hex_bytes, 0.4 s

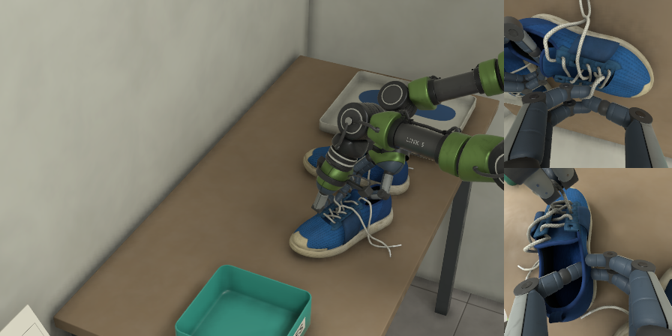R 223 1158 1476, -58 74 -33, -50 0 87, 0, tips 0 -10 129, 12 5 129, -12 9 131. L 157 1117 1411, -1 92 38, -65 29 -71, 0, tips 0 1 127, 12 -5 130, -12 -1 129. Base. Camera 1213, -1 59 81, 100 1 0

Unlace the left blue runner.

800800800800800800FED8008008008008008008008008008B08B16E9800800800FEF800800800800800800800800800800800800
